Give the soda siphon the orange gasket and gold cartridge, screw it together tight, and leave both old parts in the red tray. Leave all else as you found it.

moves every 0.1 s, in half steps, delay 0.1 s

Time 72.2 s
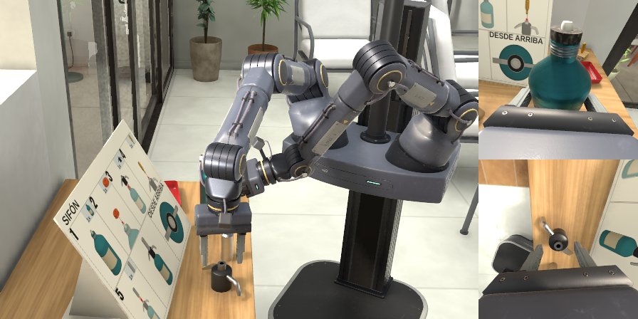C526 R497675498500600500401500487062e518593571 L488675566407538496496500600089e579587550

R496402578500536500500
R494408598500544500500
R493420611501548499500
R491430618501550499500
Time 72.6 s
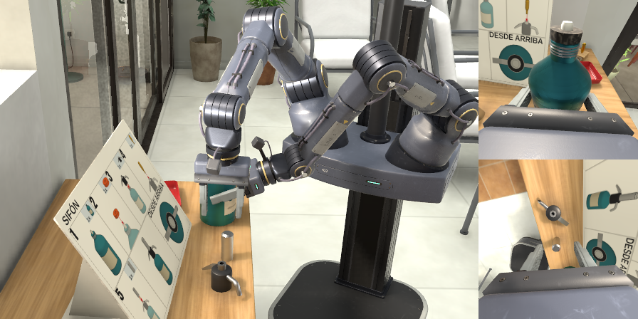C526 R496656517500600500401500517062e518569587 L488675566407538496496500600089e579587550

R492438621500550500500
R492444623500550500500
R490454625503548500500
R490462628503546500500
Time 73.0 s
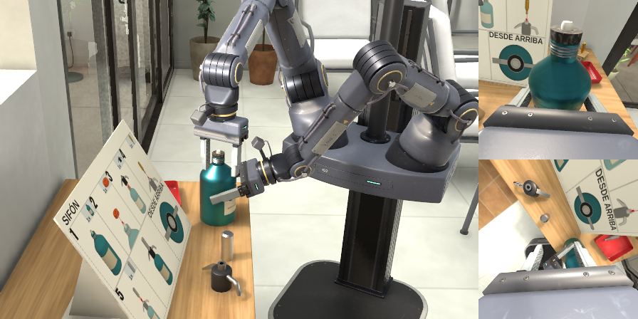C526 R494644542500600499414500551062e520553609 L488675566407538496496500600089e580587550

R493476622501540499500
R492492605501532499500
R494518571501520501500
R498538537501510501500
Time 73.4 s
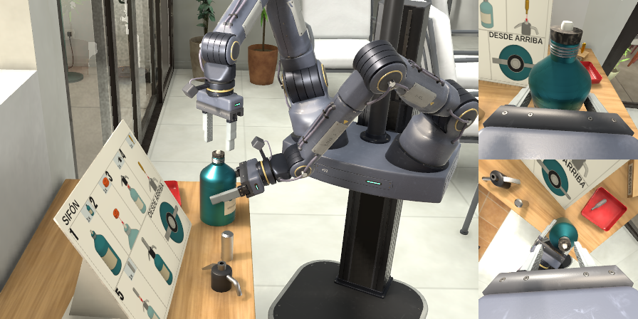C526 R492643564500600499428501570062e522547627 L488675566407538496496500600089e580587550

R500544514
R500532506
R501518501500502500500
hold
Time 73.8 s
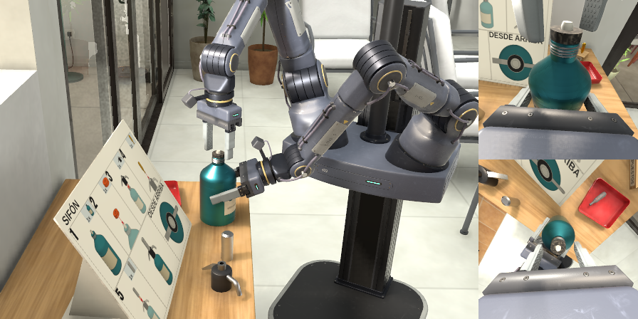C526 R492650566500600500430500571062e521547624 L488675566407538496496500600089e580587550

R503498500500500500500
hold
R501498501500500500460
hold
hold
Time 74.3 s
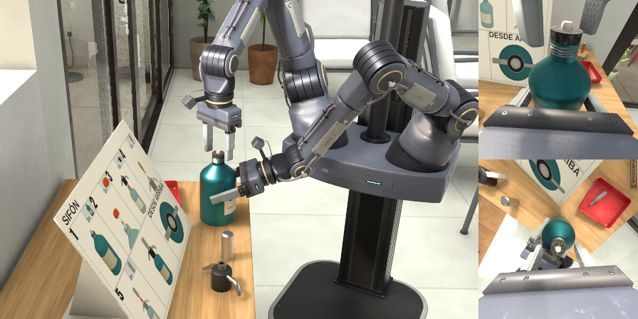C526 R492650566500600500430500571055e521547624 L488675566407538496496500600089e580587550

R503498500
hold
hold
R503496500
R503484500
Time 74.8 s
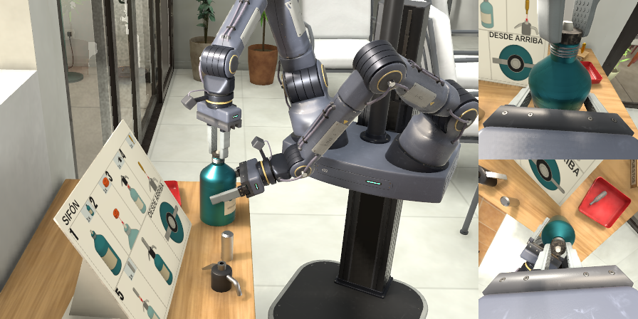C526 R492650566500600500430500571029e521547624 L488675566407538496496500600089e580587550

R501468501500500500490
R501444501
R495432506499498501500
R470454518500494500500
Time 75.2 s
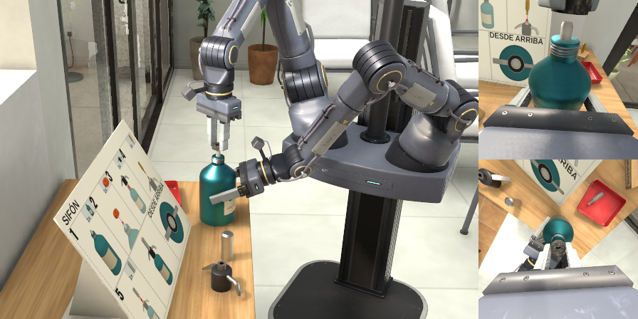C526 R491641566500600499430500571029e522546629 L488675566407537496496500600089e579587550

R439488533501490501500
R417522545501484501500
R408544551500480500500
R406564551500478500500
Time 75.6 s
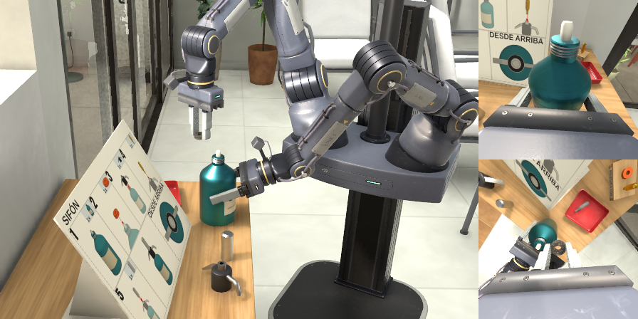C526 R475644575500600500422500563029e517548629 L488675566407538496496500600089e580587550

R413574547500478500500
R422584542500476503500
R431590539500476503500
R443600532499476501500
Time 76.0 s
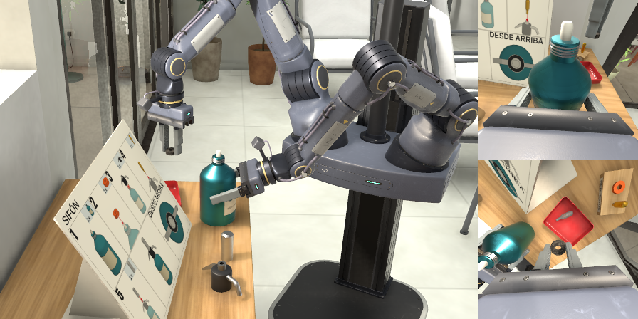C526 R457662584500600500413500549029e506555623 L488675566407538496496500600089e580587550

R456606524499480501500
R471600517499484501500e451554462
R486592509500486500500e458552466
R496576504
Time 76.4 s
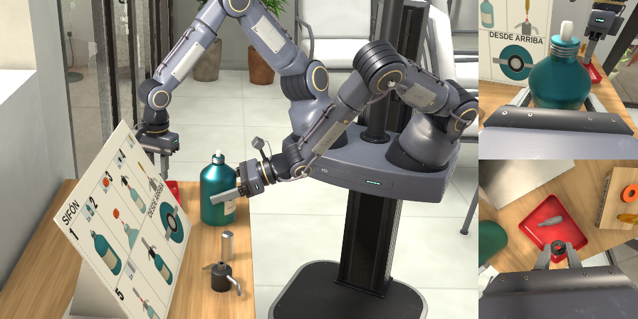C526 R450683588501600500407501537029e495566616 L488675566407538496496500600089e580587550

R500560503
R501536501
R503522500
R501508499
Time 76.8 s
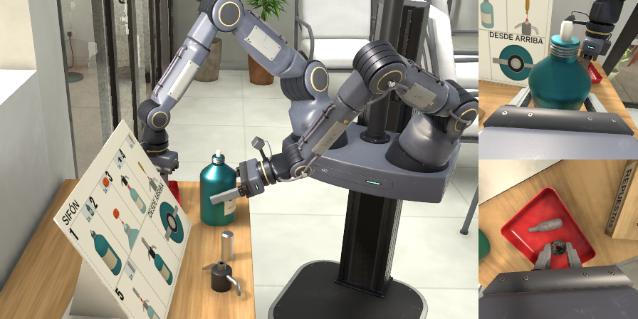C526 R450693588501600500407500536029e491572613 L488675566407538496496500600089e580587550

hold
hold
R503498500500500500519
hold
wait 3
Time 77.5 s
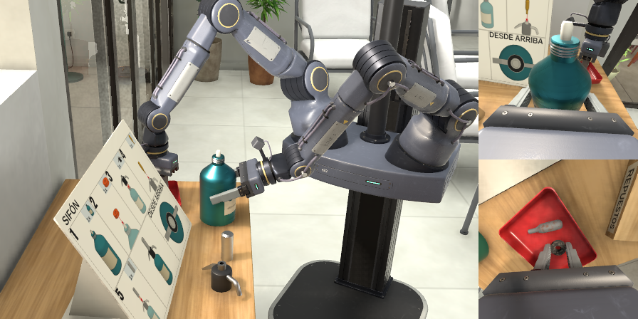C526 R450693588500600500407500536039e491572613 L488675566407538496496500600089e580587550

hold
R501494501
R501480501
R500464500
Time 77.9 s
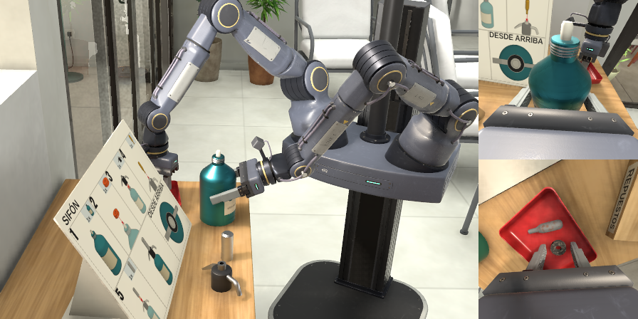C526 R450693588501600500407501536048e491571613 L488675566407538496496500600089e580587550

R489444498499502501500
R470428497500506500500
R435426491500510500500
R400432484501514501500
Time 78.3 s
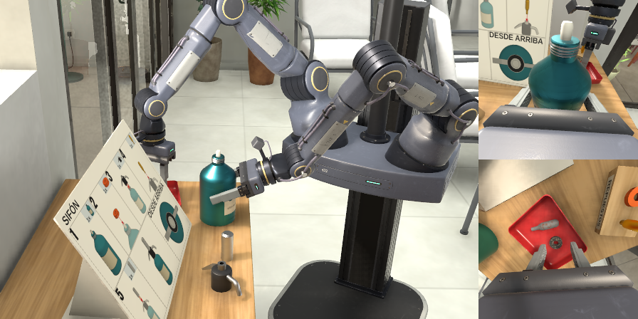C526 R445681587500600500408501539048e494568616 L488675566407538496496500600089e580587550

R380446482500518500500
R378458482500520500500
R389478484500516500500
R405492485500512503500
